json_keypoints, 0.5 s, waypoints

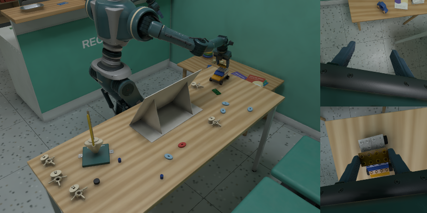R 600 -392 119, 32 4 -95, 12 -99 0, 63. L 618 260 305, 49 -20 -85, -37 -93 1, 78. Base. Camera -883 -1320 1006, 55 58 -59, 72 -69 0
{"right": {"points": [561.7, -396.6, 232.4, 595.1, -350.8, 118.8, 604.7, -432.9, 118.6]}, "left": {"points": [559.2, 284.2, 406.4, 600.0, 214.5, 304.9, 636.2, 306.0, 304.3]}, "base": [0.0, 0.0, 0.000]}

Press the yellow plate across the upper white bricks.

{"right": {"points": [560.6, -398.2, 222.6, 594.7, -356.1, 109.5, 604.2, -428.2, 108.9]}, "left": {"points": [558.9, 284.1, 406.8, 599.8, 214.4, 305.4, 636.0, 305.9, 304.8]}, "base": [0.2, 0.1, 0.000]}
